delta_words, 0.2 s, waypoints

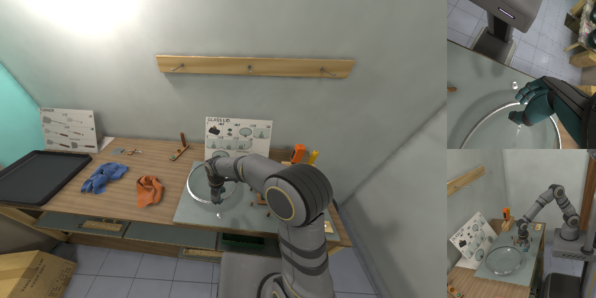R -6 614 370, 30 81 50, -42 58 -70, 25, tips 13 20 105, 20 58 105, 5 58 105. Base. Camera 748, 0 67 75, 100 0 0

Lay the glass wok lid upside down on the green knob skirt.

R left 32 near 7 tipaway 3 ccw 12 tipright 2 close 1t500500500i500500500m500500500
